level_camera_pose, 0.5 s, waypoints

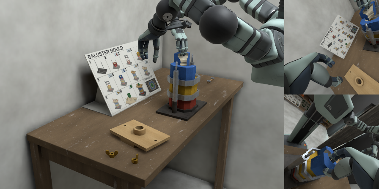R 185 339 1413, -1 100 -10, 24 -9 -97, 20, tips 13 23 104, 21 55 105, 5 56 105, -8 36 47. L 28 276 1076, -1 100 1, 61 1 -79, 40, tips 13 -13 105, 20 -66 106, 6 -66 106, -8 -34 55. Base. Camera 598, 0 36 93, 100 0 0
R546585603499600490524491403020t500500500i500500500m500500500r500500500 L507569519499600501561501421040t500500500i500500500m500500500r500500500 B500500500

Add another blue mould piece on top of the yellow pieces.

R546589603498599490524491403005t504526490i497484494m500489496
